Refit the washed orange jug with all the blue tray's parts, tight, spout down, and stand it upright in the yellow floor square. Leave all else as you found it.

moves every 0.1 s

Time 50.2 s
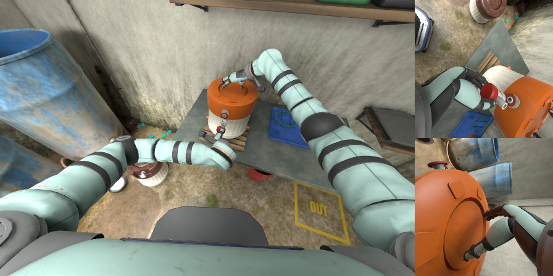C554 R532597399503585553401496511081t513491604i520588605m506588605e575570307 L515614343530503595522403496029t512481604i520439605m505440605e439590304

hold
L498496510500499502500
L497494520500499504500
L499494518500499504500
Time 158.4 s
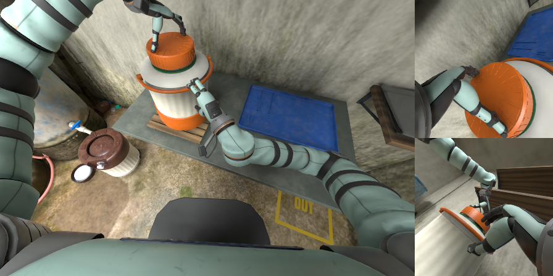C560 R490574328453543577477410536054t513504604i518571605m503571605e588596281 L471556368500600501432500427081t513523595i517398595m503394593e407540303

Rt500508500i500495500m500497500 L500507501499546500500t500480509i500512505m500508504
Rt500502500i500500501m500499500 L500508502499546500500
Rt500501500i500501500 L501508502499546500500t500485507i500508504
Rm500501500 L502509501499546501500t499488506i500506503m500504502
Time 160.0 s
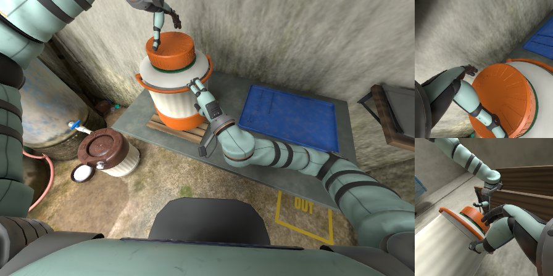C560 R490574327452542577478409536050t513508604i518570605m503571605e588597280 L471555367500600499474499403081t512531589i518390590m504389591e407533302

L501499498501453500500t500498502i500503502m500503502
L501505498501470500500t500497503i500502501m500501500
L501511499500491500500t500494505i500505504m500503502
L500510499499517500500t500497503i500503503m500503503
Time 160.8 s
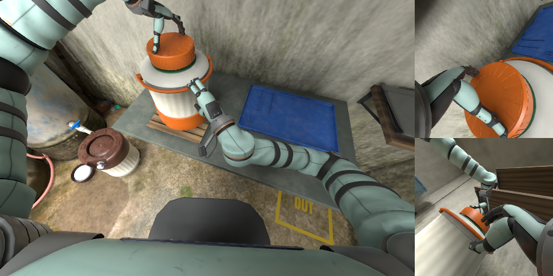C560 R490574328452542577478409536050t513508604i518570605m503571605e588597281 L471557367500600500447500415081t513526593i517396594m503392592e406537302

L499506500499550500500
L500507501499550500500t500482508i500511504m501507503
L501508501499550500500i500510504m501507503
L501508501499551501500t500484507
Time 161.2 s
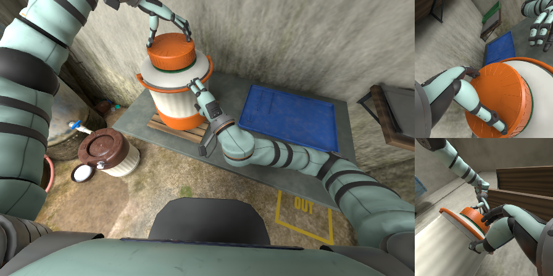C560 R490574328452542577478409536050t513508604i518570605m503571605e588597281 L470557368500600500401500484081t514521597i517400596m503397595e414541307

L502508501500549501500t499488506i501507504m500505503
L503509501500531500500t500492504i501504502m500503502
L504509500500512500500t499495502i501501501m500501501
Lt499497502i501499500m500499501
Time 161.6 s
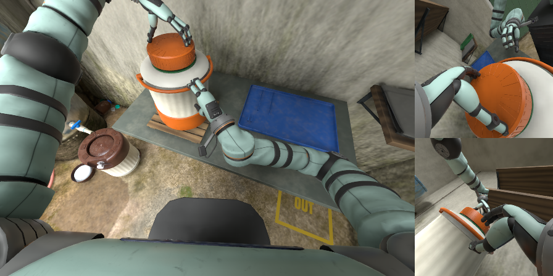C560 R490574328452542577478409536050t513508604i518570605m503571605e588597281 L470557368501600500402501521081t514523596i516402597m503398596e428537310

Lt499498501i501497499m500498500
L503508500t499499500i501497499
Lt499500499i501497498m500498500
R502499501 Lt499501499i501497498
R503499502 Lt499502499i501497499m500497501
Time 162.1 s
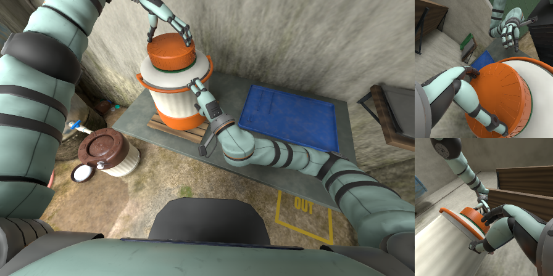C560 R491574328452542577478409536050t513508604i518570605m503571605e589597281 L470557368501600501402501521081t513524595i517398595m503397595e428537311

hold
hold
Lt499501499
Li500500499m500498500
L502505500i500499499
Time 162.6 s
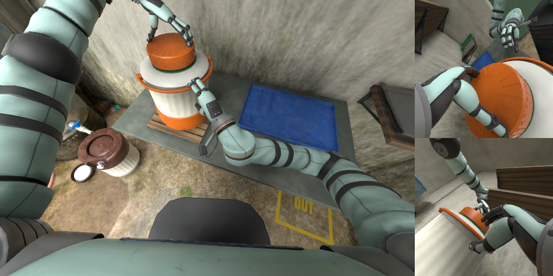C560 R491574328452542577478409536050t513508604i518570605m503571605e589596281 L471557368502600501402502521081t513526594i518396595m504396594e428537310

L501498500t499502499i500498498m500497499
L501492500499496502500t500503497i500495497m499495498
L501492499500477501500t500504496i500495496m499495497
L500495497501459500500t500504496
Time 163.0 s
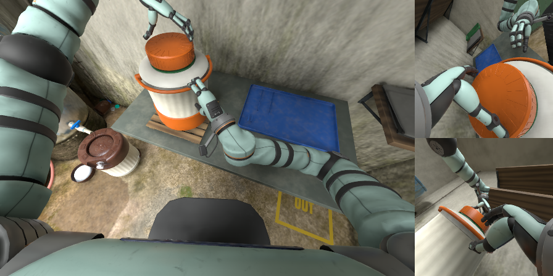C560 R491574328452542577478409536050t513508604i518570605m503571605e588596279 L471555367499600500400499497081t513530591i518391591m503391592e423537308

L498497496501452499500i500498498
L498497497500451499500
L500498498500451499500e477496489
R502500500 L502499499501451499500
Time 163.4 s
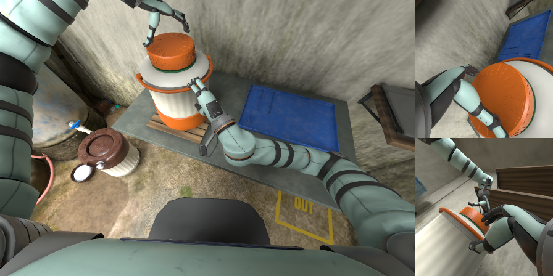C560 R491574328452542577478409536050t513508604i518570605m503571605e589596280 L471555367499600500429499429081t513531589i518390590m503390591e408538303

L502499499501451499500
L501498499500451499500
L501498498500451499500
L501500498500456500500t500497503i500503503m500503503
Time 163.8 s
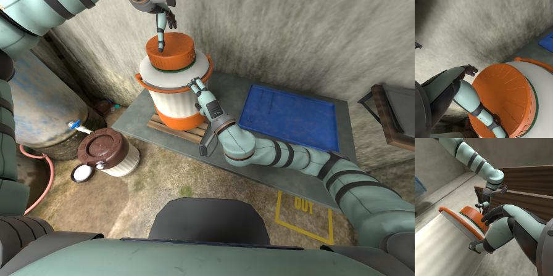C560 R491574328452542577478409536050t513508604i518570605m503571605e589596280 L471555367500600500488500401081t513532589i518390590m503390591e408529301

L501507499500474500500i500501501m500501500
L501513499500496500500t500492505i500506503m500504501
L500510499500522500500t500497502i500503502m500503502
L499506499499541500500t500495503i500505503m501504503
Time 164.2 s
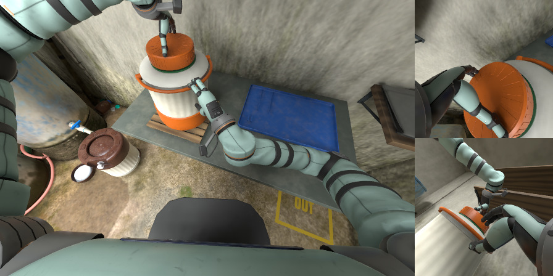C560 R491574328452542577478409536050t513508604i518570605m503571605e588597280 L471558367500600501487501401081t513528591i518393592m502390591e409529302

L499505499499549500500t500488507i500509505m501507504
L499506500499550500500t500482510i500514507m501510505
L499506500499550500500
L500507501499550500500t500484509i500512506m500509504
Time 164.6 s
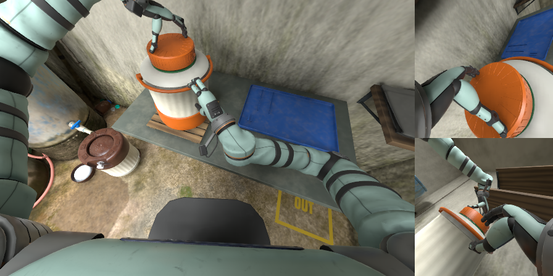C560 R491574328452542577478409536050t513508604i518570605m503571605e589597281 L471557367500600501423501436081t513524594i517398595m503394593e406538303

L500508501499550500500t500484508i500512505
L500508501499551501500t500484508i500511505m500507503
L501508502499551501500t500484508i500511505
L502509501499546500500m500506503
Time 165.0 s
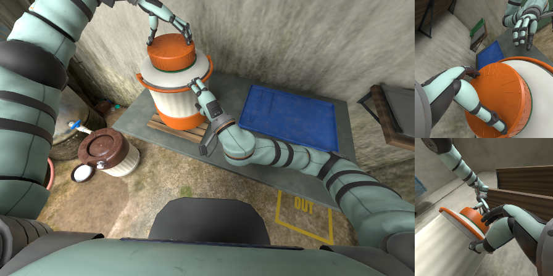C560 R491574328452542577478409536050t513508604i518570605m503571605e589597281 L470557368501600500400501506081t514522596i516400596m503398595e420539309

L503509500500527500500t500487506i501508504m500504503
L503509500500509501500t499491504i501504502m500502502
Lt499494503i501500501m501499501
Lt499497502i501499500
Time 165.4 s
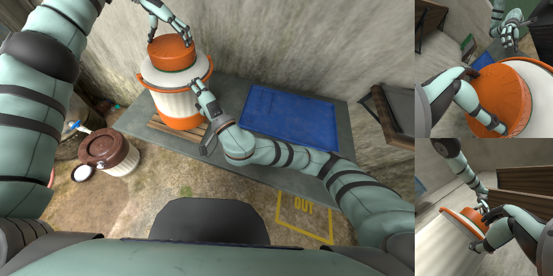C560 R491574328452542577478409536050t513508604i518570605m503571605e589597281 L471557368501600500402501521081t513523596i516401597m503398595e428537310

L503507500t499498501i501498499m501499500
L503501500t500500499i501496497m500497499
L503495500500496501500t499504497i501492495m500493497
L503494499500478501500t500508493i501491494m500492496
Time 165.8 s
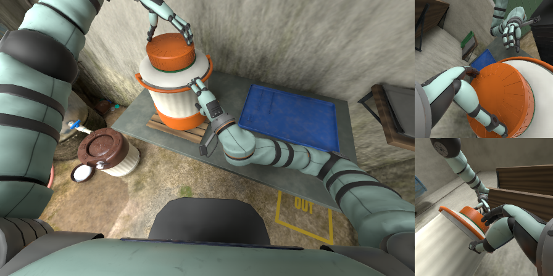C560 R491574328452542577478409536050t513508604i518570605m503571605e589596280 L471557367500600500402500518081t513524595i517396594m503395594e427536309

L500495498500460500500t500507493
L498497496501452499500t500504496m500497498
L499497496501451499500
L500498498500451499500
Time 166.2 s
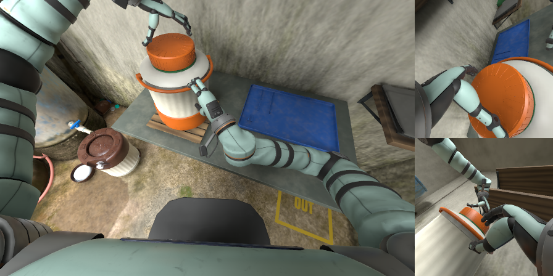C560 R491574328452542577478409536050t513508604i518570605m503571605e589596280 L471556367499600500417499444081t513531589i518390590m504389591e410538304

L502499500500451499500
L502499499500451499500
L501498498501451499500
L501498498501451500500
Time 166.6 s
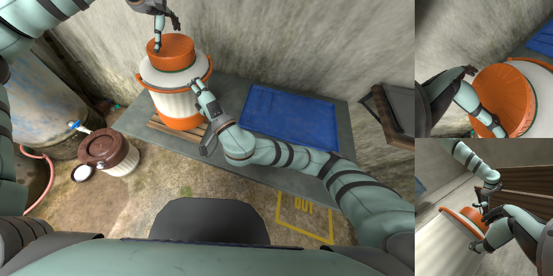C560 R491574328452542577478409536050t513508604i518570605m503571605e589596280 L471556367500600500469500405081t513531589i518390590m504389591e406529300

L501500499500456500500t500497503i500504503m500504503
L501508499500474500500t500498502i500502502m500501501
L501514499500496500500t500492506i500506504m500504502
L500511499500522500500t500498503i500501501m500501501
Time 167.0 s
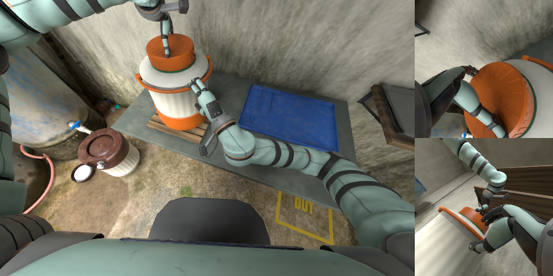C560 R491574328452542577478409536050t513508604i518570605m503571605e588597280 L471559367500600501503501400081t513529591i518393592m503390591e410525302

L499508499499541500500t500494504i500505503m500504503
L499508500498549500500t500486508i500511505m501508504
L499508500499550500500t501480510i500515507m501511505
L499508500499550500500t501481510
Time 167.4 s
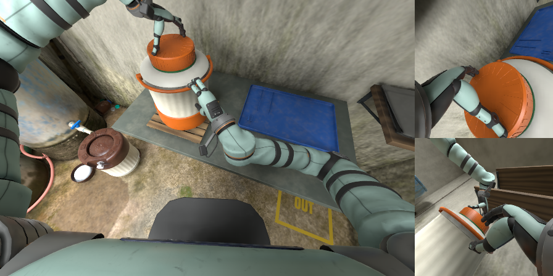C560 R491574328452542577478409536050t513508604i518570605m503571605e589597281 L471558367500600501444501417081t512527592i517395593m503391592e405534301

L499509500499550500500
L500510501499551500500
L500511502499551501500t495485508i502510505m501506503
L499512503499552501500t494485508i502510505
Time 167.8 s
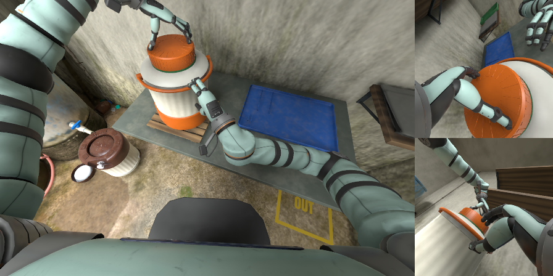C560 R491574329452542577478409536050t513508604i518570605m503571605e588597282 L471558368500600501401500485081t524519597i514401596m502398595e413539307

L499513504499548500500t492486506m501505503
L499513504500530500500t489491504i503505503m502502502
Lt484496503i504501501m501500501
L497514502500505500500t484499501i504498499m502498500
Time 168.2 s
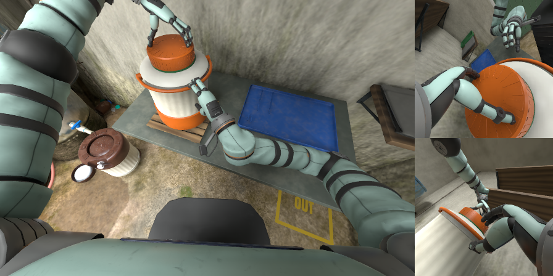C560 R491574329452542577478409536050t513508604i518570605m503571605e588597281 L471557368500600500402500518081t529518597i514402597m502400596e426536311

Lt484502500i504497499m502497500
L498514502t485503499i503496498m502497500
R498499503 L499511502t487503500m502497501
R494498507 L499501502t491503499i502496498m502496500
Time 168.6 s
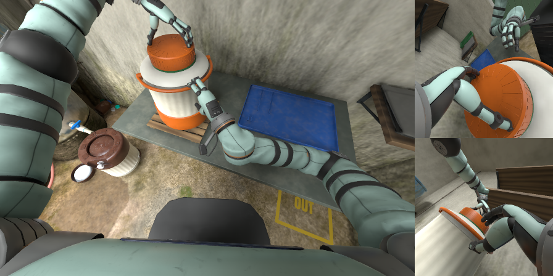C560 R490574329452542577478409536050t513508604i518570605m503571605e588596281 L471558368500600500402500519081t521523596i517398595m502397594e427536311

R491497511501500500500 L496492500500502499500t492501501i501500501m502498502
R490495512e491493509 L484491495502495497500t494490506i501506505m501505505e476507494
R489495511502499500500 L470493489504488494500t496488507i500510507m500511508
R486496513 L462494485504485493500i500511507m500512508
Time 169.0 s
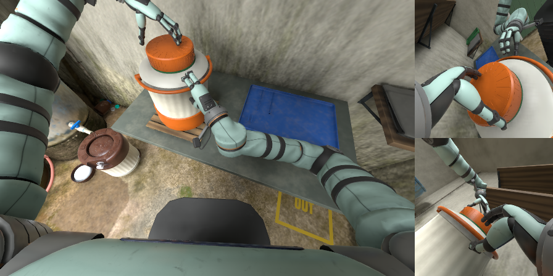C560 R485573334452541577478409534050t513508604i518570605m503571605e584594283 L462555365505600504400504507081t513515601i518404600m503402601e415539306

R486498515502500501500 L461496485504484493500t499494503i500511506m500512506
R492500513501501501500 L463498488504484493500t500491502i500512504m500513503
R497498508500502501500 L465499490503484493500t500487502i500512503m500512502
R500492504 L467499489503484493500t500490501i500509501m500511500
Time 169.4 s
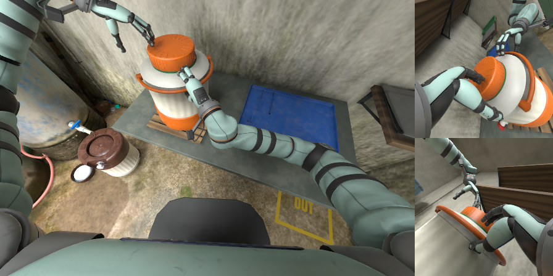C560 R482572340452540579480408534050t513508604i518570605m503571605e580594286 L446555360513598513403515482073t513503604i518418605m503417605e395545294

R500486501t500504500i500496500m500497500e498491508 L468501487503484493500t500496500i500510500m500512500
R499481501t500501500i500490500m500491500 L469503485503484493500t500497500i500511500m500512500
R498478503t500501500i500488500m500488500 L470506484504484493500t500492500i500510500m500505500
R497477507501501500500i500488500m500488500 L472509482504484494500t500489500i500504500m500505500
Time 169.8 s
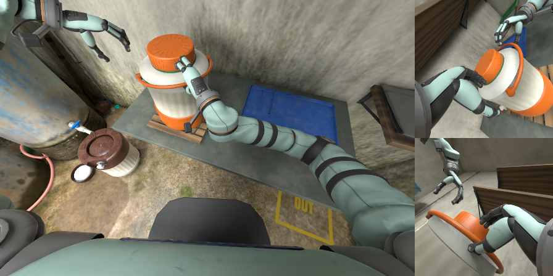C560 R481566341453540579480408534046t513505604i518562605m503563605e578590290 L434557355518596521411525462057t513498605i518429606m503428605e380550278

R496477510501502500500t500504500i500499500m500499500 L474512480503485494500t500493501i500504500
R497481510500502500500t501515499i500498499m500501499 L475517477502488495500t501479498i500515498m500510499
R498484508500502500500t502527496i499491497m500498498e493488509 L475521473502490496500t500498500i500501500m500502500
R497481510500503500500t503537490i499481493m500492497 L478525469502490496500t501487498i500506499m500504499
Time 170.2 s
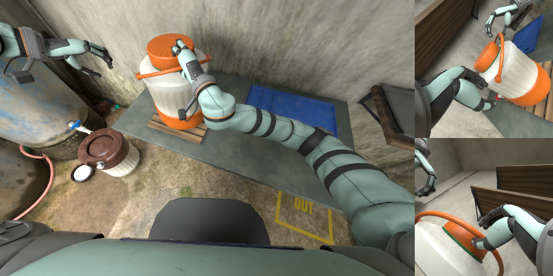C560 R480557346455540580480408534021t514522603i517553603m503558604e575585294 L421565344520593531424535445035t513483604i518437605m503434605e370549256

R495479514498503499500t503530490m500492497 L481529466502490496500t500508500i500492500m500497500e489508451
R494481516496502498500t503525488i500483493m500487496 L483533464502490496500t500506500i500495500e493524450
R494484515495502497500t501515493i500490497m500490498 L484535463501490496500m500497501e498532452
R495490511494501497500t500507498i501493499m500494500 L484535462501490496500e503534451
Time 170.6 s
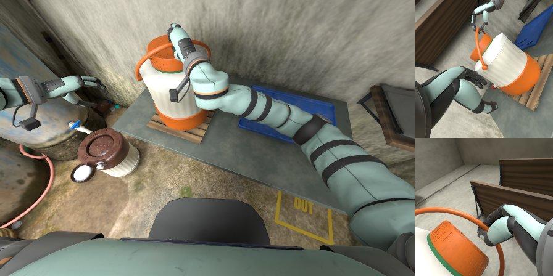C560 R476551354460546579478411541000t514538599i516543601m503545600e570578299 L413580329521590537436542436044t513489604i518432605m503432605e366557233

R498496507494501498500t501509496i501491497m500497501 L484535462502489496500e508534448
R501498503t503517491i500485492m501496499 L484535463502489496500
R501498501499500499500t499488505i501506503m500504504 L484536463502490496500
R501499500i501503503m500502504 L484536464501490496500
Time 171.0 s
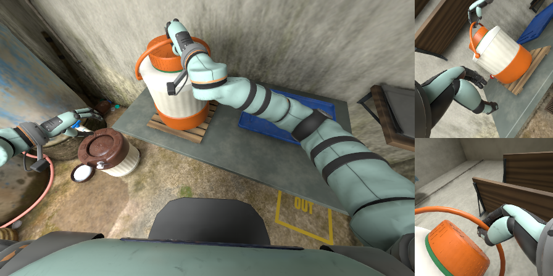C560 R476550356461550577477414545000t513535601i517546604m504545603e568575301 L406596314520587545450548428045t513489604i518432605m503431605e373572210

Rm499501504 L489527472501492497500
Rt500494502i500498501m500497501 L496512487
Ri500496500m500496500 L500502497
Ri500495500 L501499500499500500500
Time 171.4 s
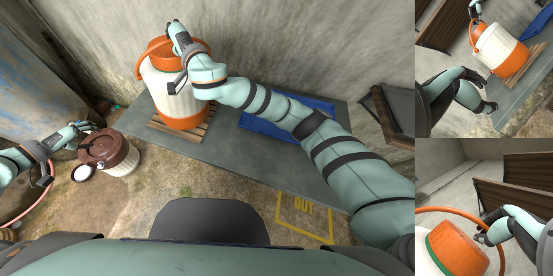C560 R476550356461551577477414545006t512526604i517545605m504544605e568574301 L404601309519586546454550426045t513489604i518432605m503431605e378579200

Rt502515496i500492497m500496498
Rt503529488i499484491m501492495
Rt505536480i498480486m501489493
Rt504528484i498482489 L501498498
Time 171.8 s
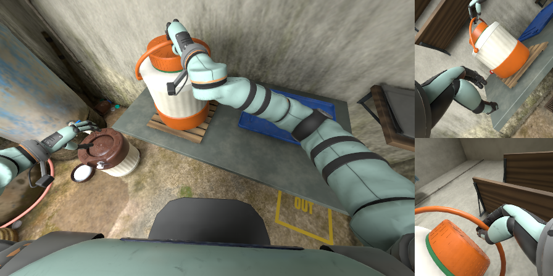C560 R476550356461551577477414545000t512538601i518540603m504539603e568575301 L404601309519587546455549426045t513489604i518432605m503431605e378578200

R502498498t503518490i499487493m500495497 L500503489501497499500
R503497496t503513493i499490495m500496498 L498508477501493499500
R504496495501500501500t505524484i498482488m501491495 L498510470502491498500
R503496497t506526485i499479488 L498511468502491498500
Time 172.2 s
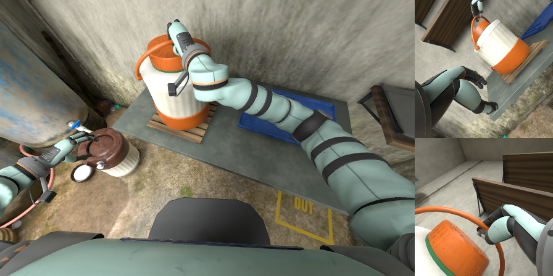C560 R477550355461550577477413544000t511538601i516541604m503538603e569575300 L402605299516585550464552423045t513489604i518432605m503431605e386581189

R498494506497500498500t506526484m501491495 L494519467502491498500
R493489517492501496500t506526484 L489529465502491497500
R491490521490502495500t506526484i498479488m501491495 L486534463502490496500
R491493522490501495500 L486534464502490496500
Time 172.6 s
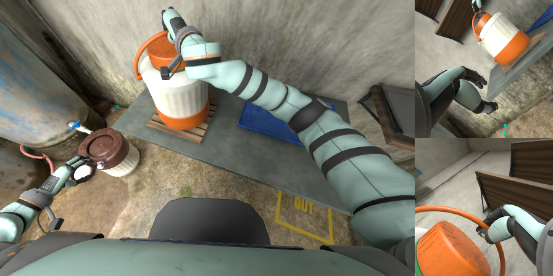C560 R474548362464559573474419553000t512539601i518540604m504538603e564568304 L398616286513583554476556420045t513489604i518432605m503431605e406588175

R492495521490500496500 L492522476501493497500
R492497520491500496500m501490494e488476506 L498507491
R495499513495500497500 L500500499
R499499505
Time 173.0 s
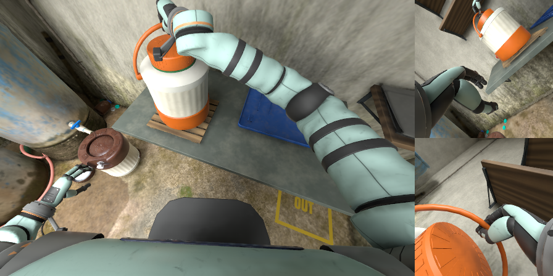C560 R470547370468569565469428562000t511539601i517538603m503538603e559559306 L395623280512582556483557420045t513489604i518432605m503431605e415591172

Rt506527484
R502497498500500500500t506527483
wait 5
Rt507527482 L501498500
hold
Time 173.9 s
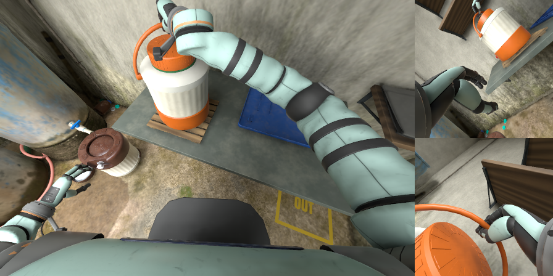C560 R470547370468569565469428562000t511539601i517538603m503538603e559559306 L395622280512582556483557420045t513489604i518432605m503431605e414590172

hold
R502492498
R501486498i498482489
R501478498t507528482
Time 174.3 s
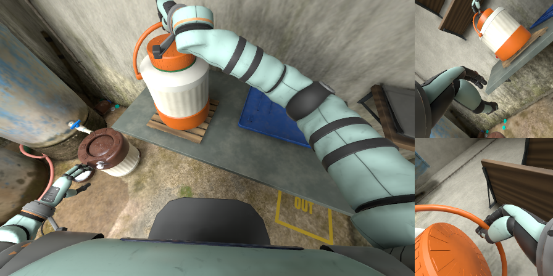C560 R470546370469570565469428562000t511538601i517537603m503538603e558558305 L395622280512582556483557420045t513489604i518432605m503431605e414590172

R502471496
R503468493
R503472494
R502482496t507529481 L501499498
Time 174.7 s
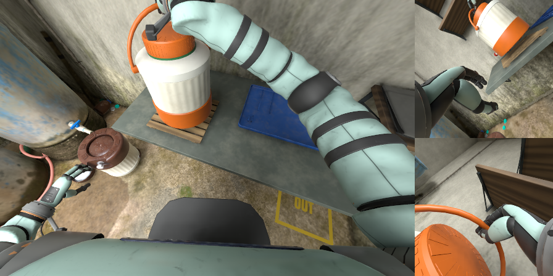C560 R470536369468569565469428562000t511538602i517537603m503537603e557552306 L395622280512582556483557420045t513489604i518432605m503431605e414590172

hold
hold
hold
R502495497499500500500i498483490
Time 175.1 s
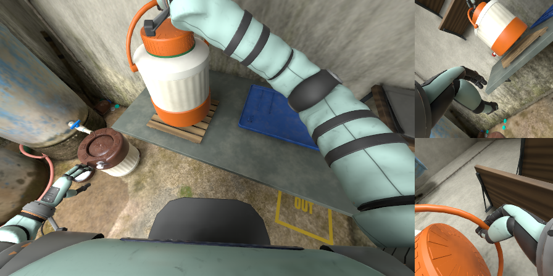C560 R470535369468569565469428562000t511538602i517537603m503537603e557552306 L396622280512582556483557420045t513489604i518432605m503431605e415590171

hold
B499498499
B496491495
B492482489
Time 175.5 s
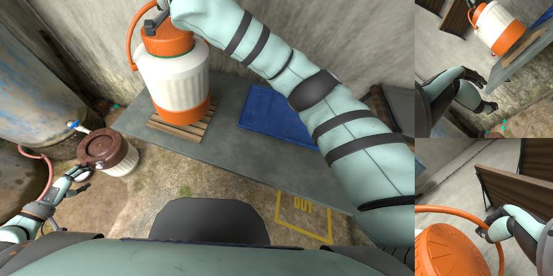C560 R470535369468569564469428562000t511538602i517537604m503537603e559552305 L396623279512582556483557420045t513489604i518432605m503431605e416590171

B487473483
B482465478
B479458474
B476452470
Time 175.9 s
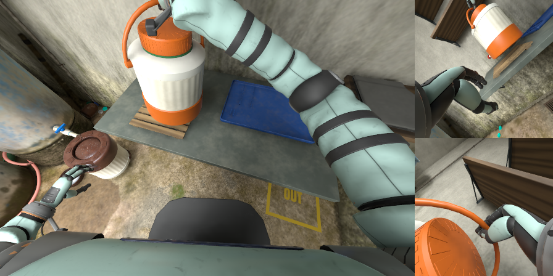C560 R471535369468569565470428562000t511538602i517537604m503537603e562552304 L396622279512582556483557420045t513489604i518432605m503431605e418590170

B473447467
B471443465
B471441464
B470441464
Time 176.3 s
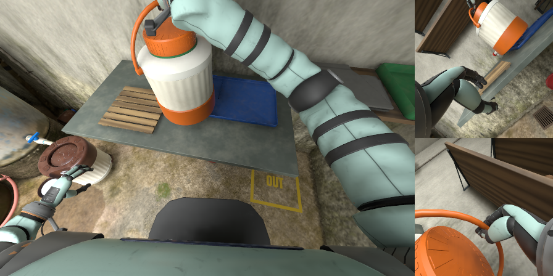C560 R471535369468569565470428562000t511538602i517537603m503537603e557552306 L396622279512582556483557420045t513489604i518432605m503431605e415590171

B470442464
B472444466
B474448468
B477454471
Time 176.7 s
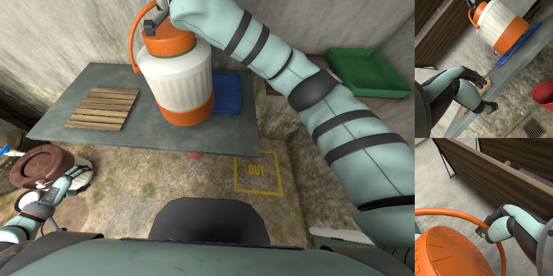C560 R470535369468569565470428562000t511538602i517537604m503537603e556552306 L395622280512582556483557420045t513489604i518432605m503431605e414590172

B481461476
Rt507530480 B485468481
B489477486
B493486491
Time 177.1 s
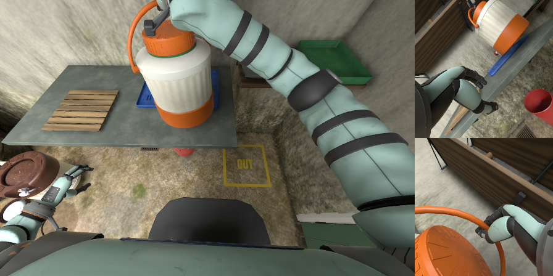C560 R470535370468569565470428562000t511538602i517537604m503537603e555552307 L395622280512582556483557420045t513489604i518432605m503431605e413590172

hold
hold
hold
hold
